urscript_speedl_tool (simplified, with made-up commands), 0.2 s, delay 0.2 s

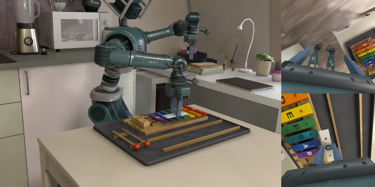R 158 402 1199, -1 100 0, 54 0 -84, 26. L 289 221 1675, 0 100 0, -14 0 -99, 110. Base. Camera 1334, 1 26 97, 100 -2 0

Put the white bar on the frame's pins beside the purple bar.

right: speedl(in_tool([-0.068, -0.053, 0.000, 0.03, -0.01, 1.33]), a=5)
right: rq_move(213)
left: speedl(in_tool([0.000, 0.000, 0.000, 0.00, 0.00, 0.00]), a=5)
left: rq_move(0)
set_base([0.000, 0.000, 0.00])
